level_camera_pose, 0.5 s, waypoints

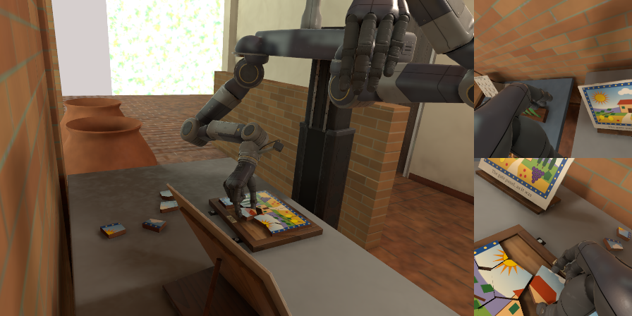R 52 441 845, 21 95 -23, -65 -4 -76, 31, tips 15 15 124, 15 76 125, 6 45 63, -10 42 56, -22 42 51. L 170 32 481, 0 100 0, 38 0 92, 96, tips 15 12 123, 21 -106 124, 4 -106 125, -13 -107 122, -28 -104 102. Base. Camera 475, 2 32 95, 100 -6 0
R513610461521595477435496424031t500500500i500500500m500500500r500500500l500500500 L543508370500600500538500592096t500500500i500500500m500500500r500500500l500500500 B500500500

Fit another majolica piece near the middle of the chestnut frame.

R513611461521595476435495424016t501512498i501488498l501499500
